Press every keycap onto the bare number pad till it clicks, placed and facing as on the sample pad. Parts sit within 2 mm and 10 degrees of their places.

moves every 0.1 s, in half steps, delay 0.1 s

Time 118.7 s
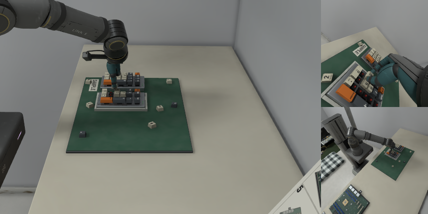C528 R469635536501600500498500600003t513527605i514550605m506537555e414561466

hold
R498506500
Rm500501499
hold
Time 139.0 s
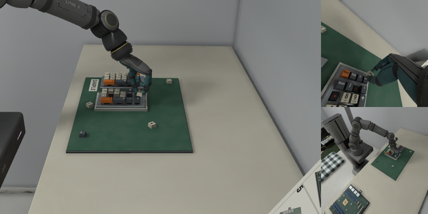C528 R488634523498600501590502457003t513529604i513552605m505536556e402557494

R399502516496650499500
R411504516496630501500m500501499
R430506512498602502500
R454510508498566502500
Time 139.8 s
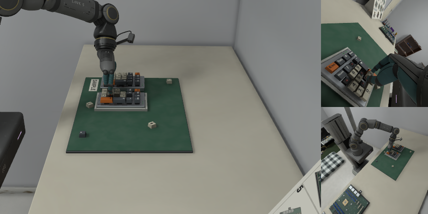C528 R467636527501600500504500400003t513529604i513552605m505537553e405564506

hold
hold
hold
R502502498500496500500
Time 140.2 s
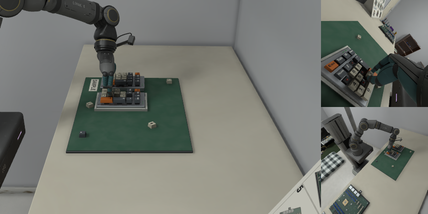C528 R467637527500600500503500400003t513529604i513552605m505537553e405565507

R502504498500494500500
R502506498
R500506498502496500500
hold
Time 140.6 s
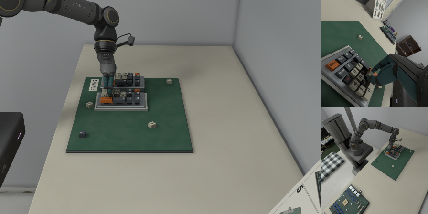C528 R467638527500600499506499400003t513529604i513552605m505537553e405565507

R500502498
hold
R500502500500500500500
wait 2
Rt501508498i501493498
R500500498t500503499i500497499
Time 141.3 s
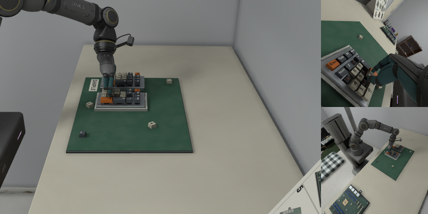C528 R467638527500600500506500400003t513529604i513551605m505537553e405565507

R500496498t500499500i500501500
R500492498t500499500
Rt500498500i500502500
R500492498t500498500i500502500
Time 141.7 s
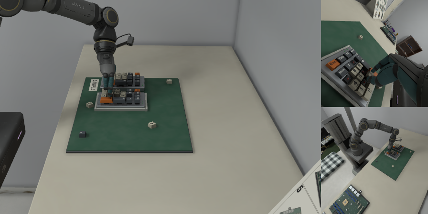C528 R467638527500600500506500400006t512527605i513553605m505537553e405565507

Rt500496500i500504500
Rt500496500i500503500m500500502
Ri500501500m500500505
Ri499500500m500499506
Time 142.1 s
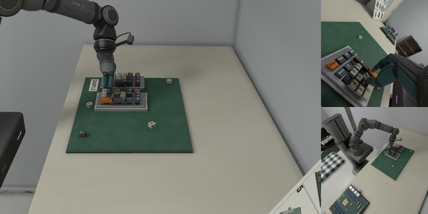C528 R467637527500600500506500400011t512524605i513556605m505537554e405564506

Rm500499506
Ri500501500m500500502
R500498500498502500500t500501500i500499500m500500503
R502498502490510501500
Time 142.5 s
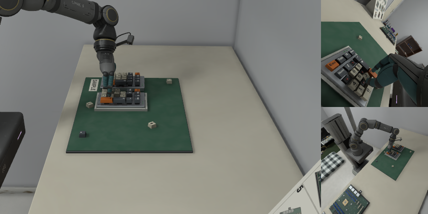C528 R467637527500600500506500400012t512522605i513557605m505536560e405564506

R501498506480520499500
R503500508472526500500
R503502510467530501500
R503504510467530503500
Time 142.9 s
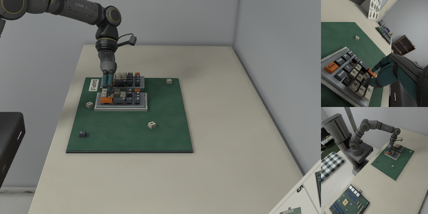C528 R467636528500600492498492400010t512523605i513556605m506536562e407568510

R503504508469528504500
R503504505479520503500
hold
hold
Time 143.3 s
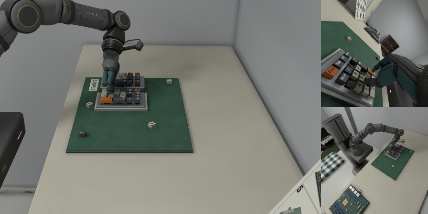C528 R467637529496597476484475405010t512523605i513556605m506536562e413580517

hold
hold
hold
R498504500
R498508500
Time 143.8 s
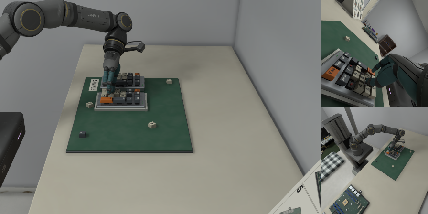C528 R468637529495596474482474405010t512523605i513556605m506536562e413581517

R498510500
R498508498
hold
R500502498
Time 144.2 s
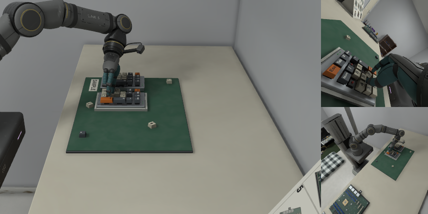C528 R467639529495596474482473405010t512523605i513556605m506536562e413582518

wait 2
Rt500503500i500498500
Rt500505500i500496500
Rt500505500
Rt500500499i500496500
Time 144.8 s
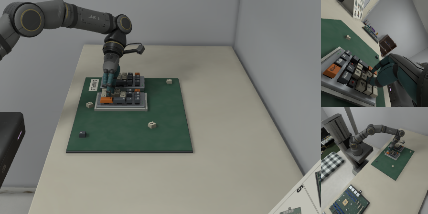C528 R467639529495596474482474405008t512525605i513554605m506536562e413582518

Rt500500499i500496500
Ri500496500
Rt500501500i500499500
Rt501505499i501496499
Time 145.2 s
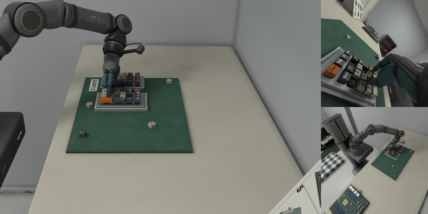C528 R467639529495596474482474405006t512525604i513551606m505536562e413582518

Rt501508499i501494498m500500497
Rt501507498
Rt501507499i501493498
Rm500500497
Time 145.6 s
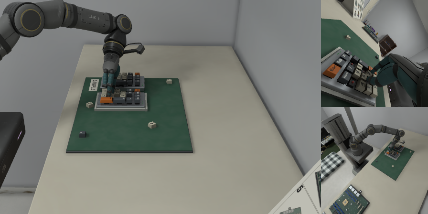C528 R467639529495596474482474405004t513527604i513550605m506536560e413582518

hold
Rt500507498m500500497
hold
hold
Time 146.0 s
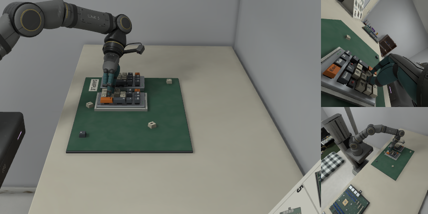C528 R467639529495596474482474405004t513527605i513550605m506537557e413582518

R500498498m500501498
R500494498
R500488498
R500484498502498500500
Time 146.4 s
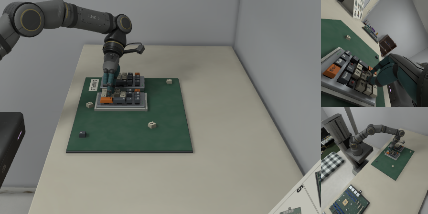C528 R467639529495596474482474405004t512527604i513550605m506537555e413581517

R501482494514486498500t501503499
R500482488529474496500
R498482484541464496500
R497486481545462496500t500501500
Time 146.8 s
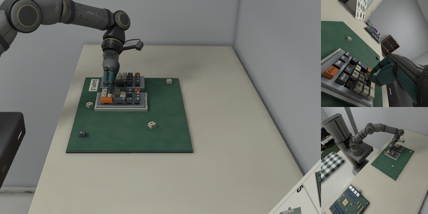C528 R467636529497598479487479403000t513533603i514544604m506538554e411576515

R498490486533470499500t499499502i499500502m500499508
Ri500500502
Rt500501502i500498501
R500498498t500504500i500497499
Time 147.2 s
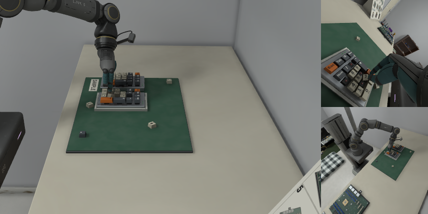C528 R467635527500600498504498400000t513532604i514545606m506536560e405565507

R500498498502500500500t500502499i500497499
Rt500506498i501493498m500500499
Rt500504498i501494498m500500497
R500500498500498502500
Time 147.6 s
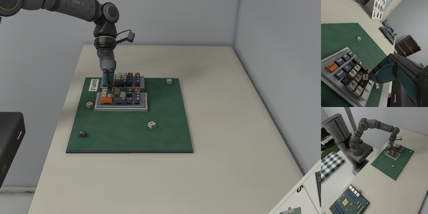C528 R467635527500600500505500400000t513534604i514543605m506537562e405564506

R504500501495486509500t500501499i500499499m500500499
R506500503490470517500t500495500i499507500m500500502
R509502505484452526500t501492500i499511500
R509504509477440533500i499511500
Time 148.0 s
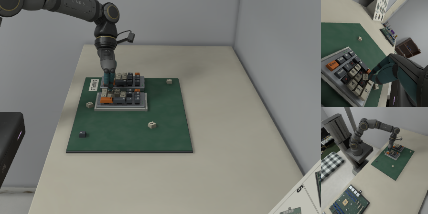C528 R467635527496600497511498401000t512532604i514543605m506536560e405565507

R510506512471432534500t500494500
R509508511465430533500
R509512511466434528500
R507514509469444522500
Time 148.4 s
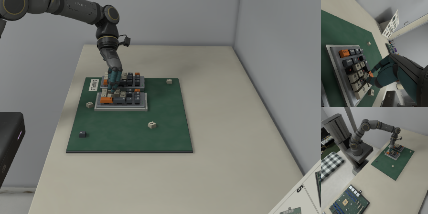C528 R468635528483596480545489411008t513525604i513554605m506537562e407568510

R503514506480462513500
R502512502
hold
hold
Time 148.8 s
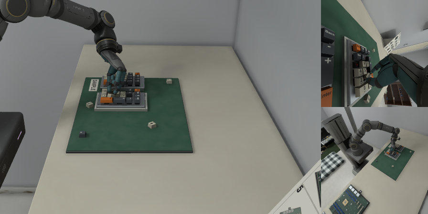C528 R469638529481591462566483427008t513524604i513554605m506537562e406570513

hold
R500500498500500500500
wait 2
R501504496
R499508496
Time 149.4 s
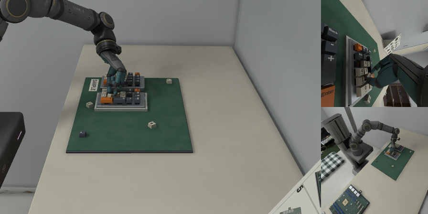C528 R469638529481590461567483428008t513524604i513554605m506537562e406570513

R499512494
R499510494
hold
hold
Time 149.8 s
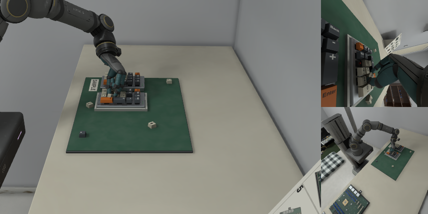C528 R469640529481590461567483428008t513525604i513554605m506537562e407570513

Rt500500501
hold
hold
Ri499500501
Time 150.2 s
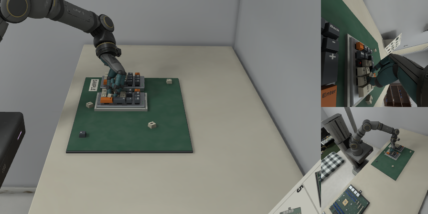C528 R469640529481590461567483428007t513525605i513554605m506537562e407570513

Rt500503500i500499501
Rt500506500i500496500
Ri501494500
Rt500502499i500498499
Rt501506498i501494498
Rt501510496i501491496m500500498
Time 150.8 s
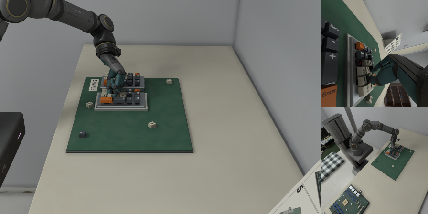C528 R469640529481590461567483428005t512527605i513552606m506537562e407570513

Rt501509497i501492498m500500497
Rt501506498i501496499
Rm500500497
Ri501495499m500500497
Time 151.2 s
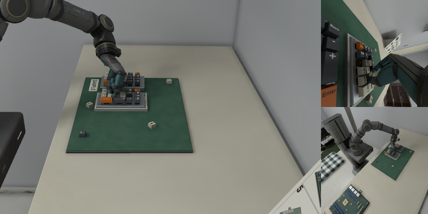C528 R469640529481590461567483428004t513527604i513551605m506537559e407570513

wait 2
R500498498
R500494498
R500490498
R500484498
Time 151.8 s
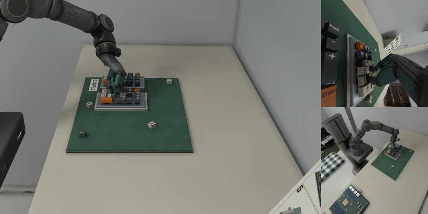C528 R469640529481590461567483428004t513527604i513552606m506537557e406570513

R500480498
R500476498502494498500
R499480496513470496500
R495484493527440492500
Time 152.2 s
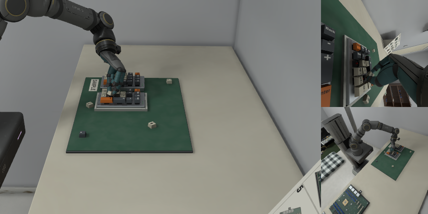C528 R469637529481590461567483428004t513528604i513552606m506537557e406569512

R491488489542412492500
R488494488551398495500
R488498488552396501500t501507499i501493498m500500499
R487504490548404505500t501508498i501492497m500500498
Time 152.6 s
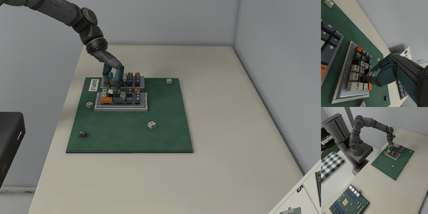C528 R469635528497597474590491457004t513528604i513552606m506537557e396556499

R493504491537426507500t501509498i501491497
R497504494527448506500t500510497i501490497m500500498
Rt501512496i502489496m500501498
R503502496508486501500t501510497i502491497
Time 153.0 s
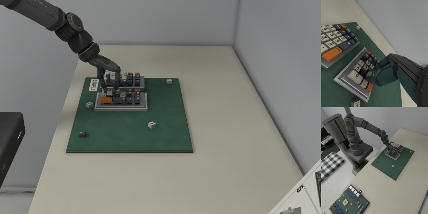C528 R467636527501600496600499499003t513528605i513551605m506537555e387550484

R500500498t501506498i501494498
Rt500505499i500495499m500500501
hold
Rt501505499m500499502
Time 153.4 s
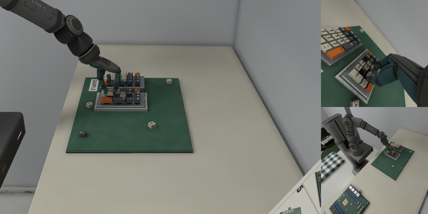C528 R467636527500600500600500505004t513528605i513551605m506538553e386549483

hold
R502500498
hold
hold
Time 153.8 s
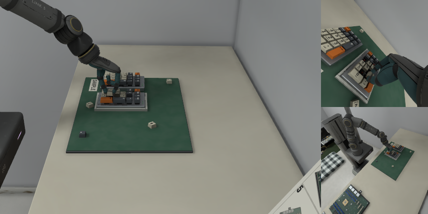C528 R467636527500600500600500505004t513527605i513552606m506537555e386549483

hold
R502500498
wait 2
R500504498500502500500
R500508498500504500500
R500510500
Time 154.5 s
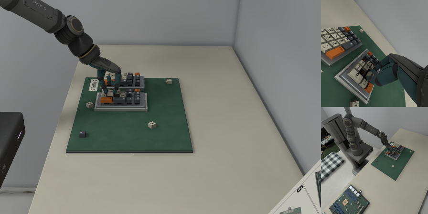C528 R467637527500600500600500505004t513527605i513552606m506537555e387550483

R500510500
hold
hold
Rt500506498i501493498
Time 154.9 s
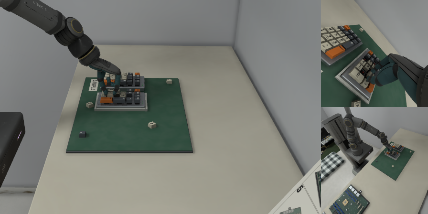C528 R467638527500600500600500503004t513528605i513552606m506537555e387550484

Rt500507498i501492497
Rt500508498i501491497m500501499
Rt501509497i502490496
Rt501510497m500501498
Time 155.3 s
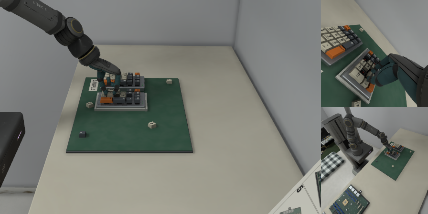C528 R467638527500600500600500503004t512528604i513551605m506537555e387550484

R500502498500498500500t501508498i502492498
Rt501507498i501493498
Rt500506498i500494498
R502502498500498500500i500494498m500499501
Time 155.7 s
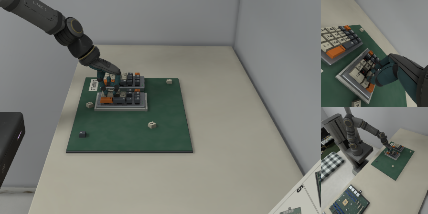C528 R467638527500600500600500504004t513528604i514551605m506538553e387550484

Rt500505499
Ri501495499m499499502
Rt501505499
Rm500500502
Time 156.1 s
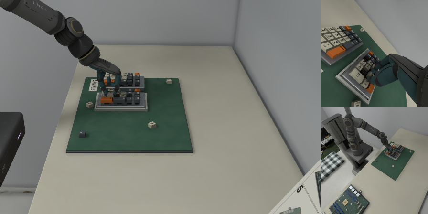C528 R467638527500600500600500505004t512528604i513552605m505537555e387550484

Rt500503499i500496499m500500501
Rt500501500i500499500m501500500
R500500498t500499500i500501500m500500499
Rt500499500i500501500
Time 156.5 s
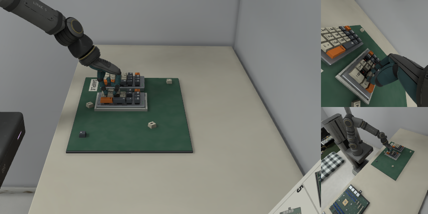C528 R467638527500600500600500505005t512527604i513552606m506537556e387550484

Rt500497500i500502500
Rt500496500i500502500
Rt500494500i500504499
Rt500494500
